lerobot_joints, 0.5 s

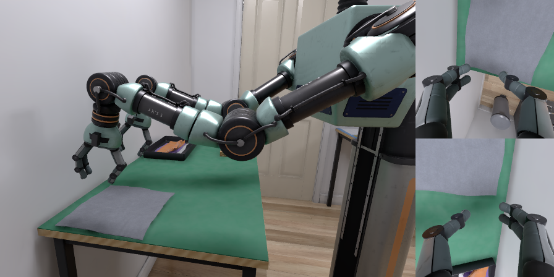R joints 50 -12 62 -4 -96 7, 695 -107 143, 26 10 -96, 96 0 26, 51, tips 0 -35 146, 12 33 147, -12 33 146. L joints 50 -11 61 -3 -97 6, 696 117 142, 25 -10 -96, -97 1 -25, 51, tips 0 34 145, 12 -33 147, -12 -33 147. Torso joints 669. Base. Camera 388 658 386, 4 -97 -24, -100 -5 2
{"right_j1.pos": 49.9, "right_j2.pos": -12.3, "right_j3.pos": 61.8, "right_j4.pos": -4.2, "right_j5.pos": -96.0, "right_j6.pos": 6.6, "right_grip.pos": 40, "right_thumb_x.pos": 0.0, "right_thumb_y.pos": -34.8, "right_thumb_z.pos": 145.5, "right_index_x.pos": 11.5, "right_index_y.pos": 33.2, "right_index_z.pos": 146.7, "right_middle_x.pos": -11.5, "right_middle_y.pos": 33.5, "right_middle_z.pos": 146.4, "left_j1.pos": 50.1, "left_j2.pos": -11.2, "left_j3.pos": 61.5, "left_j4.pos": -3.3, "left_j5.pos": -96.5, "left_j6.pos": 5.7, "left_grip.pos": 40, "left_thumb_x.pos": 0.0, "left_thumb_y.pos": 34.4, "left_thumb_z.pos": 145.4, "left_index_x.pos": 11.5, "left_index_y.pos": -33.2, "left_index_z.pos": 146.6, "left_middle_x.pos": -11.5, "left_middle_y.pos": -33.2, "left_middle_z.pos": 146.8, "t1.pos": 668.6, "forward.pos": 0.0, "left.pos": 0.0, "turn_left.pos": 0.0}

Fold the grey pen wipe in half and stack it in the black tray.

{"right_j1.pos": 52.9, "right_j2.pos": -14.7, "right_j3.pos": 56.7, "right_j4.pos": -7.4, "right_j5.pos": -99.4, "right_j6.pos": 11.6, "right_grip.pos": 53, "right_thumb_x.pos": 0.0, "right_thumb_y.pos": -42.1, "right_thumb_z.pos": 145.5, "right_index_x.pos": 11.5, "right_index_y.pos": 41.5, "right_index_z.pos": 146.7, "right_middle_x.pos": -11.5, "right_middle_y.pos": 41.3, "right_middle_z.pos": 146.4, "left_j1.pos": 55.2, "left_j2.pos": -10.4, "left_j3.pos": 53.4, "left_j4.pos": -3.2, "left_j5.pos": -98.7, "left_j6.pos": 3.4, "left_grip.pos": 53, "left_thumb_x.pos": 0.0, "left_thumb_y.pos": 42.3, "left_thumb_z.pos": 145.4, "left_index_x.pos": 11.5, "left_index_y.pos": -41.5, "left_index_z.pos": 146.6, "left_middle_x.pos": -11.5, "left_middle_y.pos": -41.5, "left_middle_z.pos": 146.8, "t1.pos": 668.6, "forward.pos": 0.0, "left.pos": -0.1, "turn_left.pos": 0.0}
